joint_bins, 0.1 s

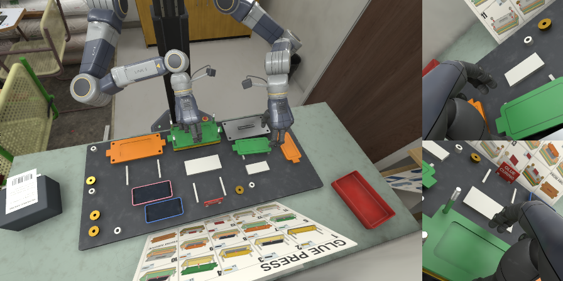R joints 20 58 -82 108 21 -95 76, 461 -4 74, 5 5 -100, 100 -1 5, 76, tips 15 2 125, 23 92 126, 7 93 125, -10 40 66, -22 39 59. L joints 56 63 -75 99 42 -76 35, 553 243 96, 2 0 -100, -100 0 -2, 70, tips 15 -5 124, 24 -90 125, 6 -89 125, -10 -40 66, -22 -39 59. Torso joints 546. Base. Camera 870 -79 654, -51 18 -84, 25 97 5

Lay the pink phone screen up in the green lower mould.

130 136 137 128 139 125 122 210 128 128 128 128 123 128 128 130 128 128 128 128 128 128 128 128 128 128 128 128 128 128 186 128 128 128 128 128 128 128 128 128 128 128 128 128 128 128 128 128 128 128
